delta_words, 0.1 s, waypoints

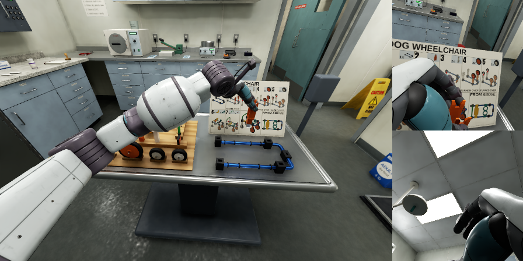R 578 203 306, -78 -13 61, 16 -99 -1, 50, tips 22 23 153, 30 93 155, 6 93 155. L 240 274 567, 70 71 -1, -3 2 -100, 31, tips 21 -32 153, 33 -83 155, 9 -84 154. Base. Head 3 36. Camera 510, 0 59 81, 100 0 0

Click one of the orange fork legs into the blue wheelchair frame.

R right 0 tipnear 1 cw 1 open 1i500500500m500501500 L right 71 down 37 near 3 tipaway 1 tipright 1 close 14t501488498i500506498m500505499 B500500500 E499501
